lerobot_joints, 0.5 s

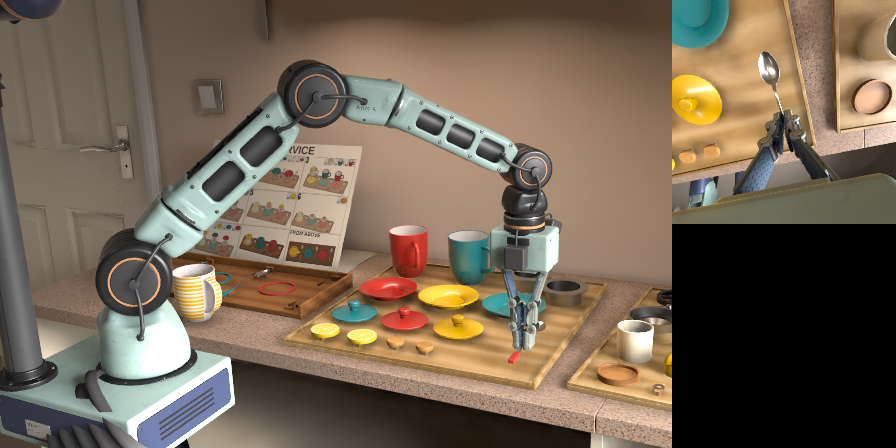R joints 49 44 0 75 0 62 -49, 423 -448 848, -1 0 -100, 1 -100 0, 4. Torso joints 258. Base. Camera -829 -866 1411, 82 50 -27, 50 -86 -6
{"j1.pos": 48.5, "j2.pos": 44.2, "j3.pos": -0.2, "j4.pos": 74.7, "j5.pos": -0.1, "j6.pos": 61.6, "j7.pos": -49.4, "grip.pos": 3, "t1.pos": 258.3, "forward.pos": 0.0, "left.pos": 0.0, "turn_left.pos": 0.0}

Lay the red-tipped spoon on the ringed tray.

{"j1.pos": 40.3, "j2.pos": 34.0, "j3.pos": 0.4, "j4.pos": 87.6, "j5.pos": -0.3, "j6.pos": 59.0, "j7.pos": -40.6, "grip.pos": 0, "t1.pos": 258.3, "forward.pos": 0.0, "left.pos": 0.1, "turn_left.pos": 0.0}
